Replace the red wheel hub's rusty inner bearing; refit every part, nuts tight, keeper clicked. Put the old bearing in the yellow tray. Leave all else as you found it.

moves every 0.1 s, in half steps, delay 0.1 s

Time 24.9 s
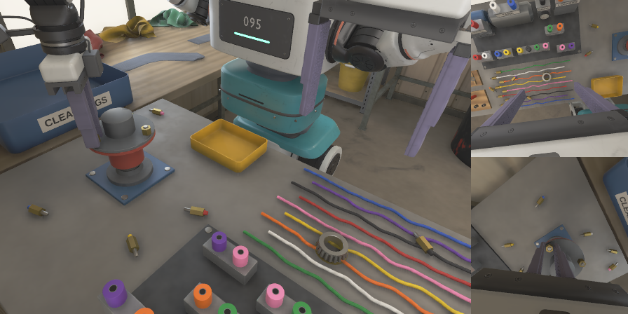C538 R435585378500600500504500600023e429510453 L540552339500600500423500564128e606516357

R500500500500600500500
R501500502500584500500
R500500500500550500500
hold
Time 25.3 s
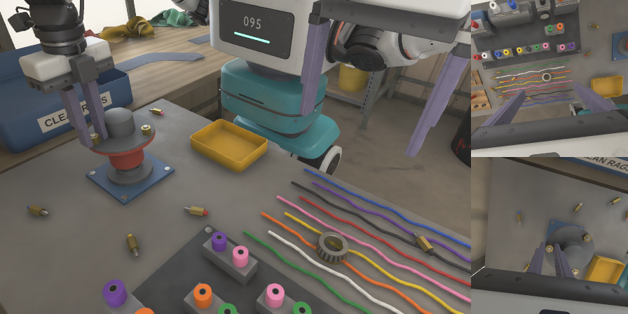C538 R435585378500600500560500580023e432507453 L540552339500600500423500564128e606516357

hold
R500500500500500500477
hold
hold
hold
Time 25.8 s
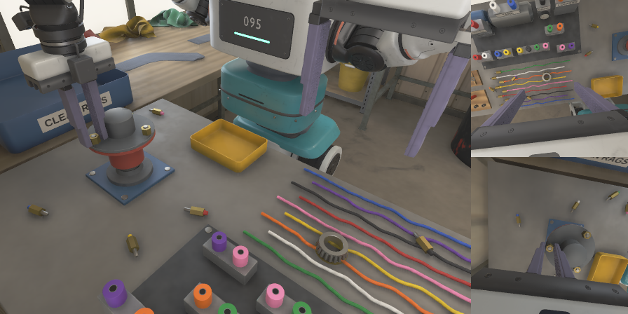C538 R435585378500600500560500580016e432507453 L540552339500600500423500564128e606516357

hold
hold
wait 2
R500500500500464500500
R500500500500426500500
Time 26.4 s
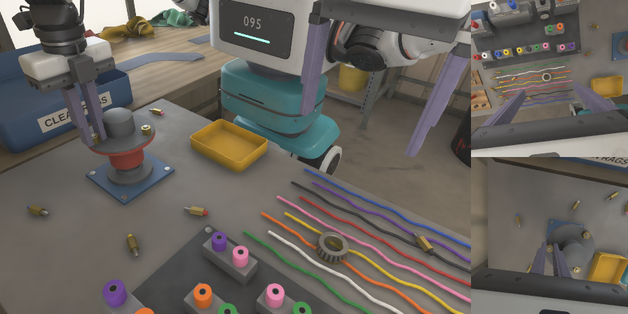C538 R435585378500600500552500586016e431508453 L540552339500600500423500564128e606516357

R500500500500404500500
R500500500500396500500
R500500500500390500500e487516501
R500500500500388500500
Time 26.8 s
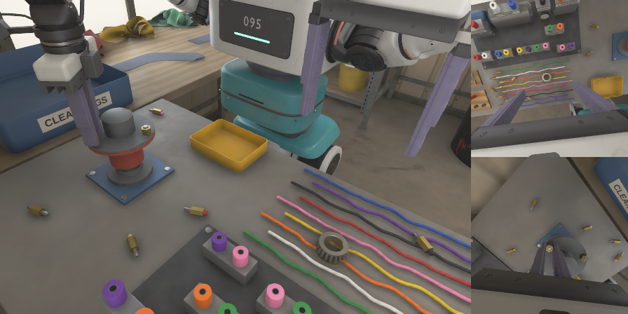C538 R435585378500600500478500598016e428512453 L540552339500600500423500564128e606516357

R500500500500390500500
R500500500500390500500
R500500500500388500500
R500500500500388500500e491514499
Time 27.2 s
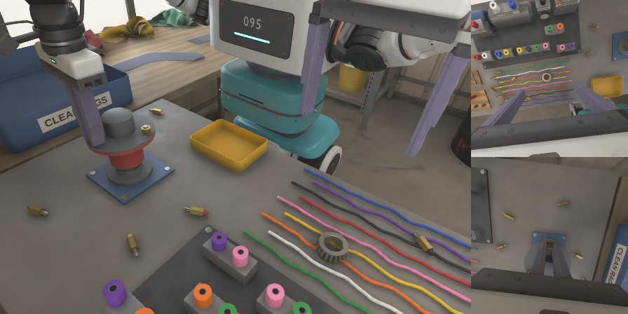C538 R435585378500600500413500549016e425516453 L540552339500600500423500564128e606516357

R500500500500390500500
R500500500500390500500
R500500500500388500500
R500500500500388500500
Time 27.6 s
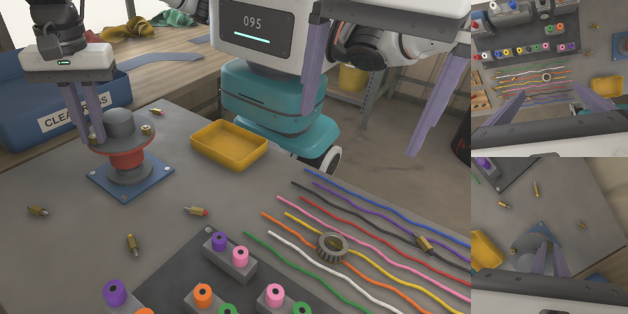C538 R435585378500600500405500468016e423520452 L540552339500600500423500564128e606516357

R500500500500390500500e496512500
R500500500500390500500
R500500500500388500500
R500500500500388500500
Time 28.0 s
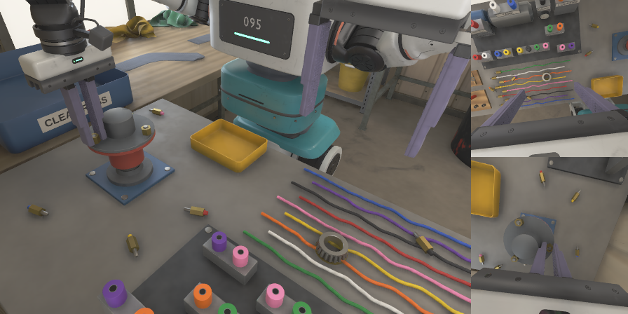C538 R435585378500600500460500408016e422523452 L540552339500600500423500564128e606517357

R500500500500390500500
R500500500500390500500e496510500
R500500500500388500500
R499500498500388500500
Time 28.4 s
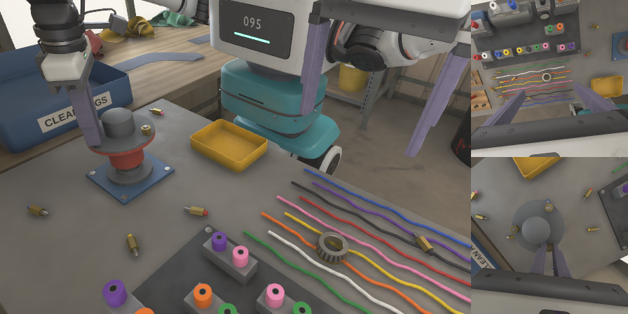C538 R435585378500600500542500409016e421526451 L540552339500600500423500564128e606516357

R499500498500388500500
R499500498500390500500e498506501
R499500498500400500500
R499500498500416500510
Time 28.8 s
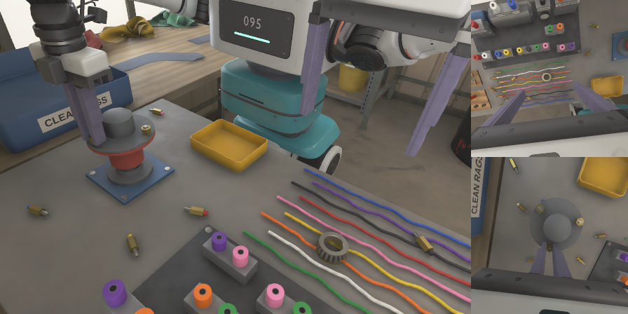C538 R435585378500600500597500474016e421528451 L540552339500600500423500564128e606516357

R499500498500450500507
hold
hold
hold
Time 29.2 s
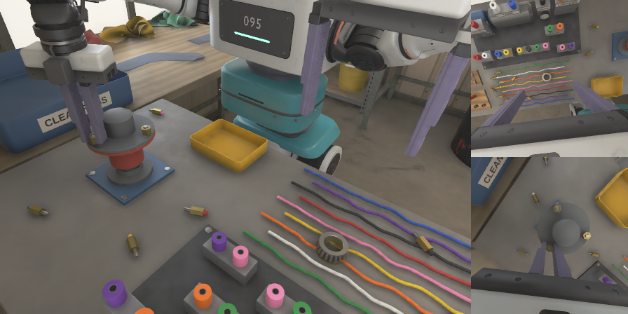C538 R435585378500600500599500489023e420528451 L540552339500600500423500564128e606516357

hold
R501500502500506500500
R501500502500534500500
R500500500500568500500
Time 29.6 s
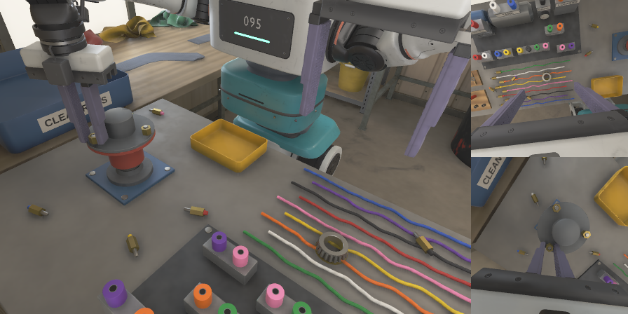C538 R435585378500600500596500471023e420528451 L540552339500600500423500564128e606516357

R500500500500592500500
R500500500500606500500e503486503
R500500500500610500500
R500500500499610498500
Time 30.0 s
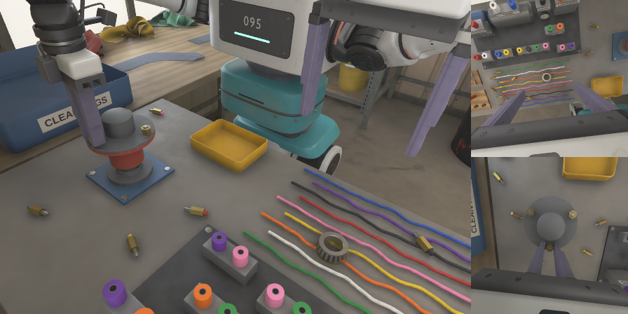C538 R435585378500600500556500417023e421526451 L540552339500600500423500564128e606516357

R500500500499612498500
R500500500500612500500
R500500500500610500500e507482501
R500500500500610500500
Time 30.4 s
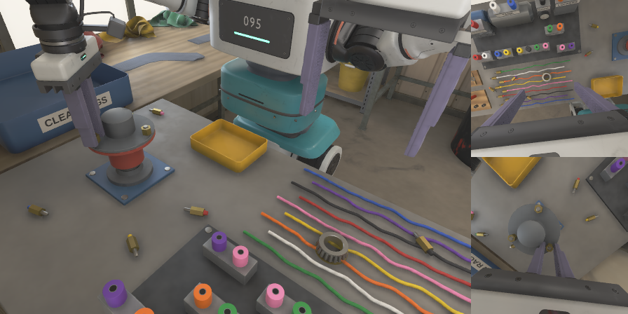C538 R435585378500600500476500403023e422523452 L540552339500600500423500564128e606516357

R500498500500612500500
R500500500500612500500
R500500500500610500500
R502500499500610500500e507484501
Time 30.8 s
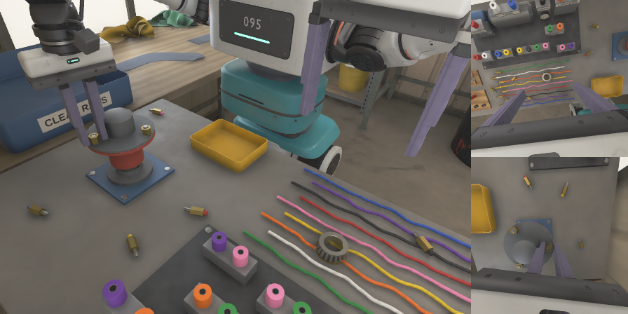C538 R435585378500600500412500453023e423521452 L540552339500600500423500564128e606517357

R500500500500612500500
R500500500500612500500
R500500500500610500500e510480502
R500500500500610500500
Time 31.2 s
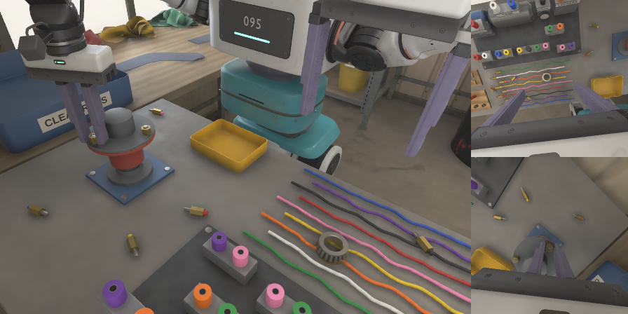C538 R435585378500600500406500534023e425517452 L540552339500600500423500564128e606516357

R500500500500612500500
R500500500500612500500
R500498500500610500500
R500500500500610500500e516478502
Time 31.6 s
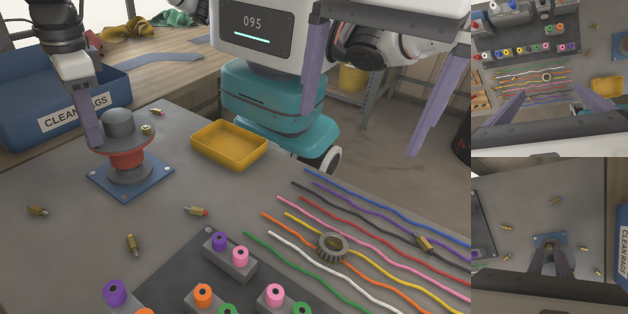C538 R435585378500600500462500593023e427513453 L540552339500600500423500564128e606516357

R500500500500612500500
R500500500500610500500
R500500500500598500500
R500500500500582500500
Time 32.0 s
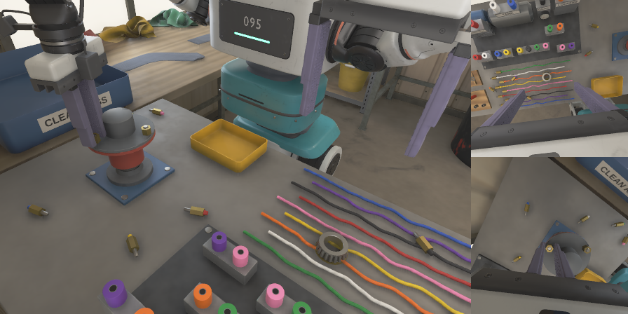C538 R435585378500600499540501592023e430509453 L540552339500600500423500564128e606516357

R500500500500550500500
R500500500500518500500
hold
R500500500500500500477
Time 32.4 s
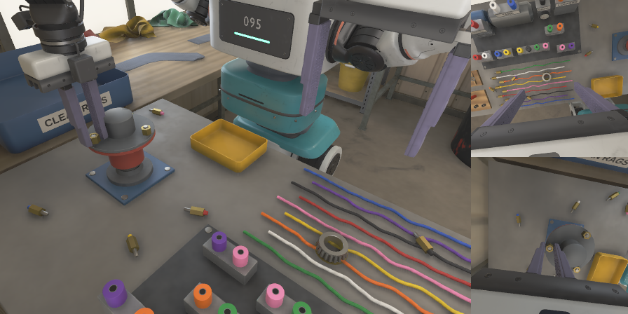C538 R435585378500600499560500580023e431508453 L540552339500600500423500564128e606516357

hold
hold
hold
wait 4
R500500500500472500500
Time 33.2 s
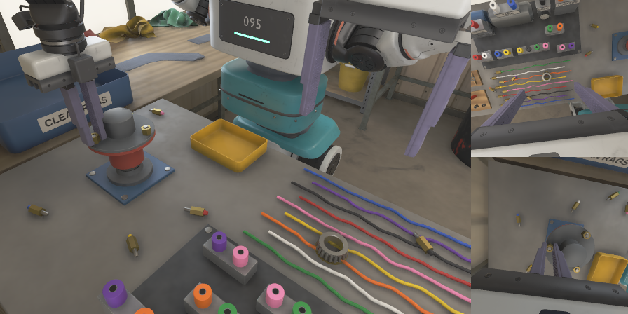C538 R435585378500600499560500580016e431508453 L540552339500600500423500564128e606516357

R500500500500442500500
R500500500500416500500
R500500500500400500500
R500500500500394500500e488514498
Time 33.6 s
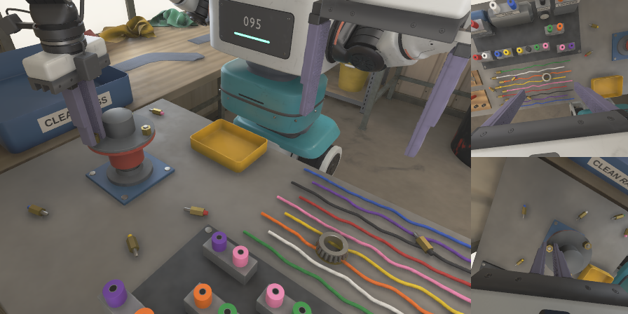C538 R435585378500600500506500600016e428511453 L540552339500600500423500564128e606516357

R500500500500392500500
R500500500500390500500
R500500500500390500500
R500500500500390500500
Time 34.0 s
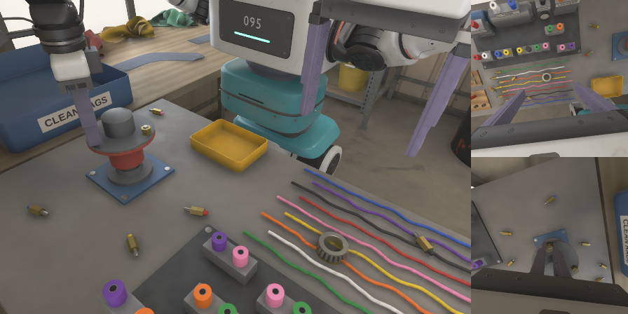C538 R435585378500600500438500579016e426515453 L540552339500600500423500564128e606516357

R500500500500392500500
R500500500500392500500
R500500500500390500500e496510500
R500500500500390500500
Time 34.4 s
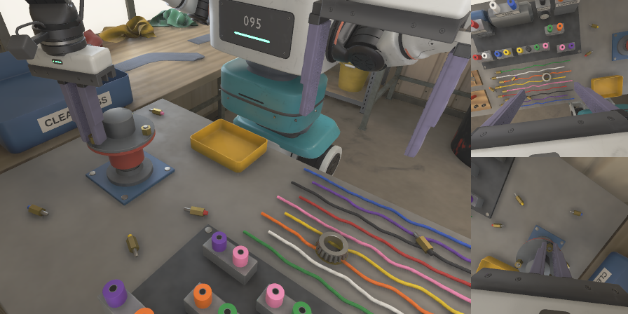C538 R435585378500600500400500498016e424518452 L540552339500600500423500564128e606516357

R500500500500392500500
R500500500500392500500
R500500500500390500500
R500500500499390498500
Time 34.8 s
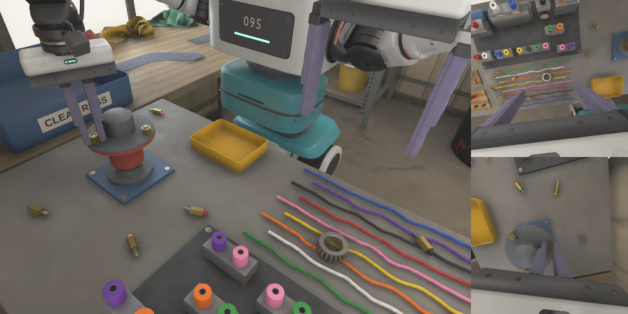C538 R435585378500600500426500433016e423522452 L540552339500600500423500564128e606516357

R500500500499390498500
R500500500500392500500e497508499
R500500500500392500500
R500500500500390500500
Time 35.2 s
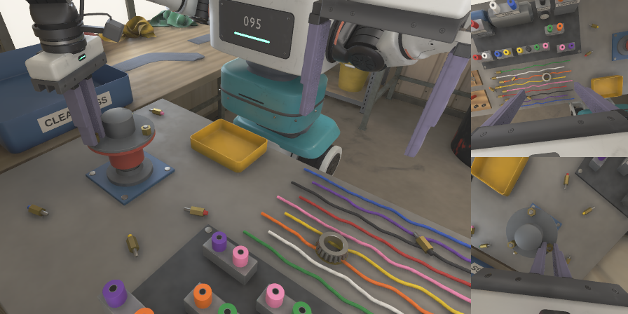C538 R435585378500600500498500400016e422525452 L540552339500600500423500564128e606516357

R500500500500390500500
R500500500500392500500
R500500500500394500500
R500500500499408498500e498504501
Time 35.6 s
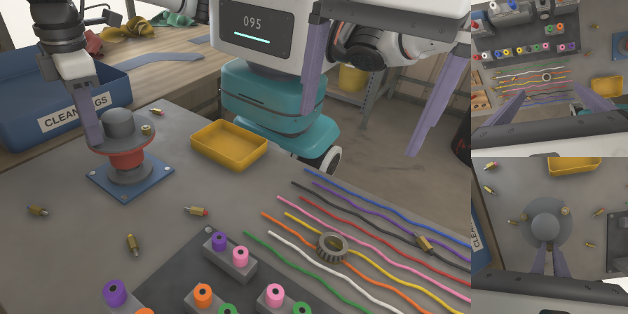C538 R435585378500600500579500438016e421528451 L540552339500600500423500564128e606516357

R500498500500430500500
R499496498500462500500
R500496500500486500500
R500496500
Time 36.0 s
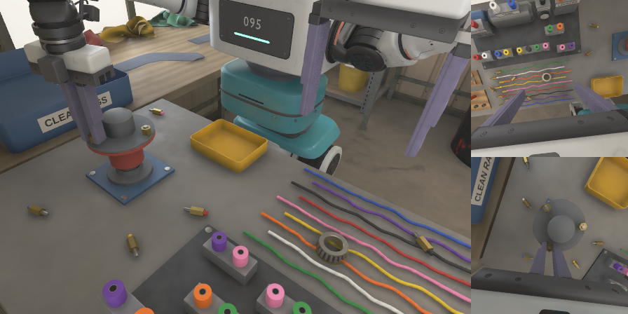C538 R435584378500600500594500467016e421528451 L540552339500600500423500564128e606517357

R500494500
hold
hold
hold
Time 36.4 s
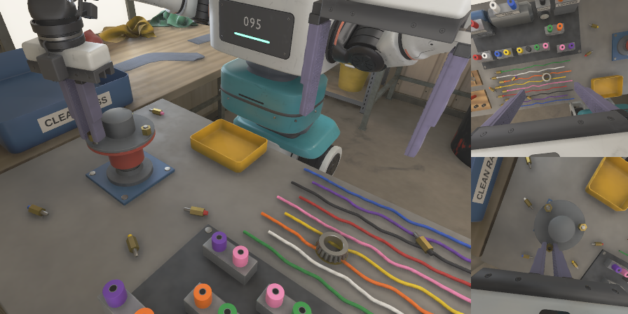C538 R435583378500600500595500468016e421527451 L540552339500600500423500564128e606516357

R500486500
R500472500500502500500
R499462507500510500500
R498462516500522500500
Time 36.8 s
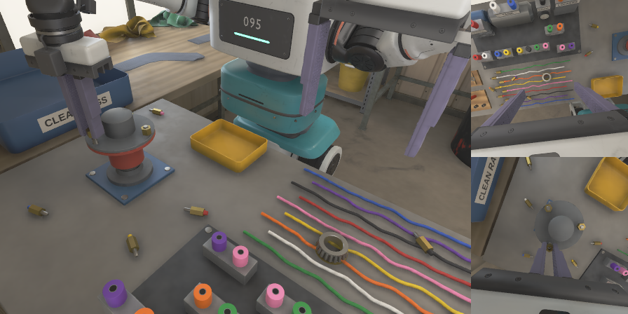C538 R435580378500600500594500466016e422525451 L540552339500600500423500564128e606516357

R494472531500544500500
R489486546500564500500
R489496555502578499500
R489500561502586499500e474484557
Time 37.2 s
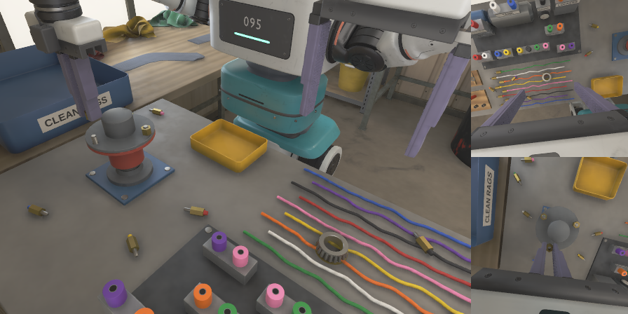C538 R433575388500600499569500428016e417522460 L540552339500600500423500564128e606517357

R488500562502588499500
R488498562502588499500
R488500562501590497500
R488500562500590500500
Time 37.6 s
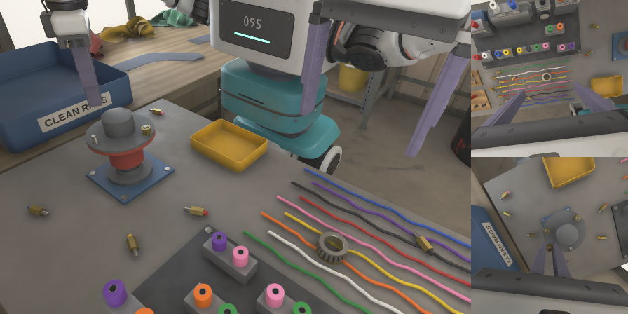C538 R431574400500600500518500402016e412520473 L540552339500600500423500564128e606516357

R489504561500590500500e486490563
R489508561502588499500e489492561
R488514562502588499500e489500561
R488524562502588499500e490506563
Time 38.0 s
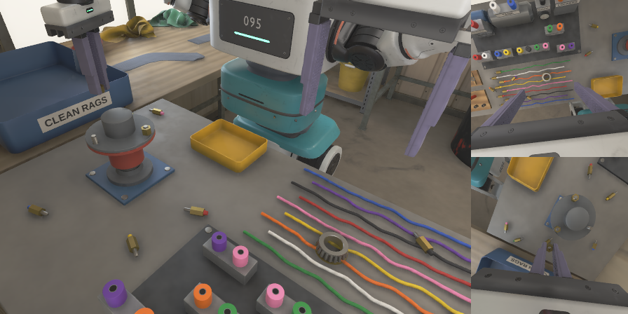C538 R429576413500600499453500412016e410519487 L540552339500600500423500564128e606517357

R489540559502586499500e489512561
R491558554500578500500
R492580538500554500500
R495596519500530500500
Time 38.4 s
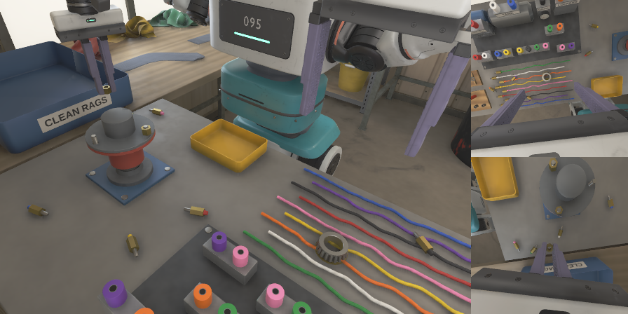C538 R427586425500600499411500454016e408523499 L540552339500600500423500564128e606516357

R499600507502514499500
R501596502500504500500e491530493
R500578500e493522494
R500558500e496518495
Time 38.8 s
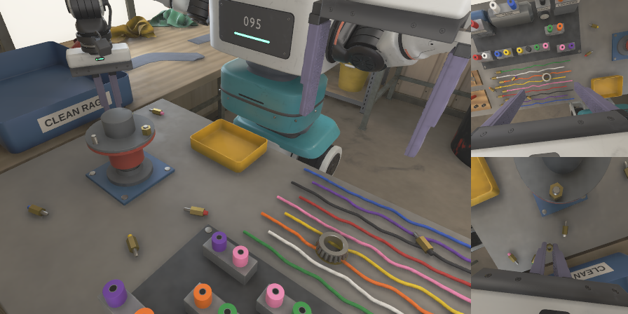C538 R427608427500600500407500463016e405530498 L540552339500600500423500564128e606516357

R500540500
R500528500
hold
R500504500500500500514
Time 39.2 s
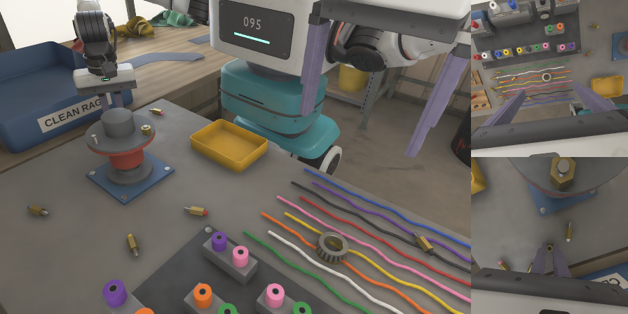C538 R427616427500600500407500462016e405533497 L540552339500600500423500564128e606517357

hold
hold
hold
hold
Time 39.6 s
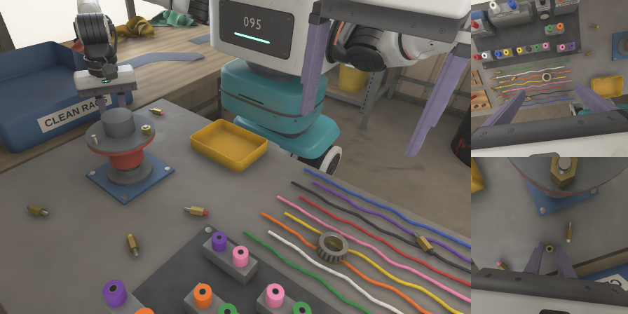C538 R427616427500600500407500462030e405533497 L540552339500600500423500564128e606517357

hold
R500486500
R500468500
R501444497500502500500
R504426494500508500500
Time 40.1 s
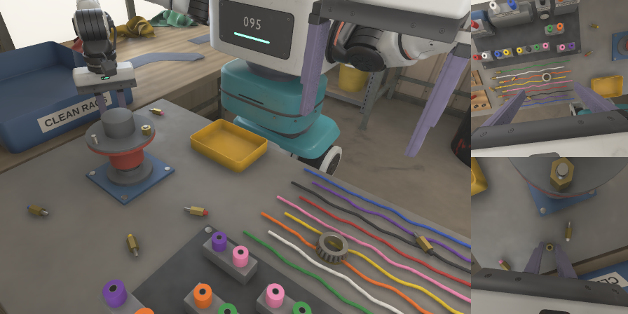C538 R427609427500600500407500463030e405531498 L540552339500600500423500564128e606517357

R510414487500520500500
R517408479502532499497e515452480
R527412467502550499500e520444465
R534420457501564502500e525444452
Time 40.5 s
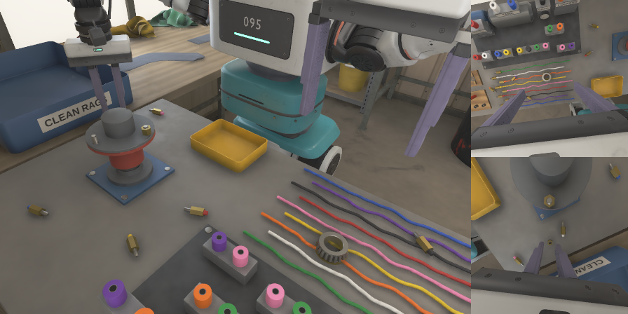C538 R429592423500600500402500481030e408521494 L540552339500600500423500564128e606516357

R540434450501576502500e529446446
R542446447500582500500e535450444
R545458443499584498500e537454445
R545468443500586500500
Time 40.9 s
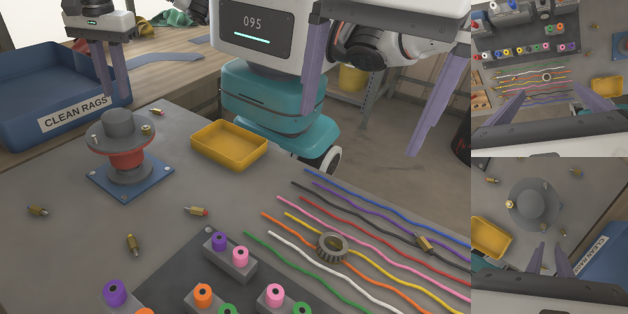C538 R439577411500600500411500545027e416510482 L540552339500600500423500564128e606517357

R543474444500586500500
R543476444498586501500
R543476444498586501500
R544478446500584500500
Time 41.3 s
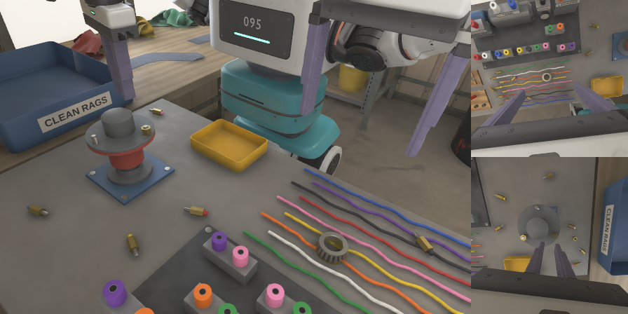C538 R448572400500600500449500586027e425502469 L540552339500600500423500564128e606516357

R541480449500580500500e555470455
R537486454498572501500e551474463
R528502464498554501500
R518518477500538500500
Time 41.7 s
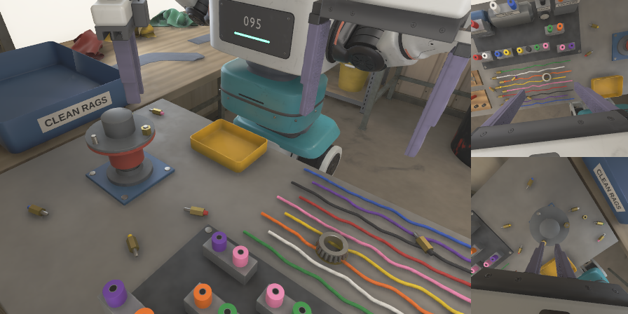C538 R456569389500600500503500600027e436497460 L540552339500600500423500564128e606516357

R508528488499520498500
R502528495
R500518500
hold
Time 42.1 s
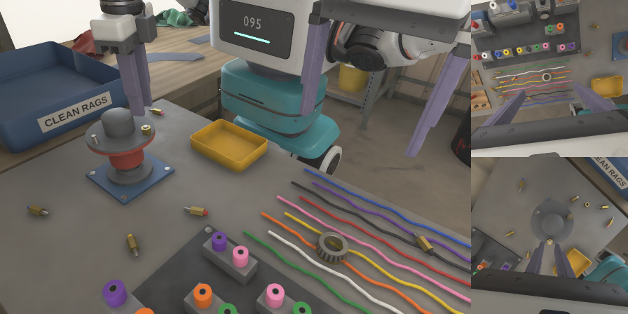C538 R458574387501600500516500599027e436499458 L540552339500600500423500564128e606516357

hold
hold
hold
R499514503501498502500
R499528503501496502500
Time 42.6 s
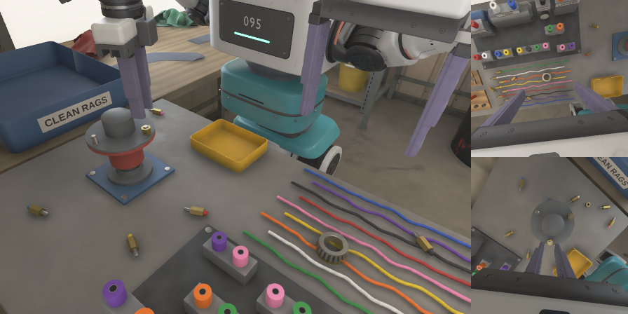C538 R458575387500600500515500599027e436499458 L540552339500600500423500564128e606516357

R501538502
R500542500
R498538501
R498530501
